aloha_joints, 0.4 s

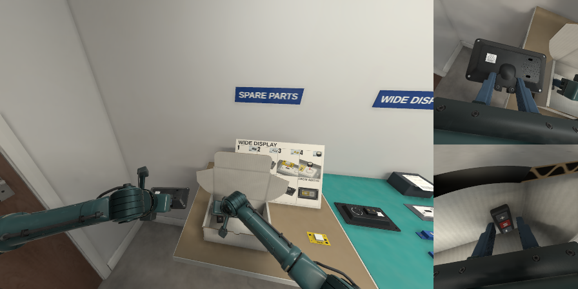R joints 40 -2 -52 67 23 -65 -139, 550 76 24, 41 30 -86, -20 95 23, 39. L joints 45 66 -61 135 29 -81 -105, 441 264 185, 66 10 -75, 15 -99 0, 36. Torso joints 450. Base. Camera 119 16 606, 87 15 -47, 17 -98 0
[0.785, 1.155, -1.061, 2.363, 0.504, -1.408, -1.827, 0.32, 0.694, -0.031, -0.913, 1.178, 0.399, -1.136, -2.430, 0.35, 0.450, 0.000, 0.000, 0.000]

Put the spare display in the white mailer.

[0.784, 1.155, -1.061, 2.365, 0.502, -1.408, -1.825, 0.00, 0.706, 0.008, -0.901, 1.295, 0.419, -1.232, -2.411, 0.35, 0.451, 0.000, 0.000, 0.000]
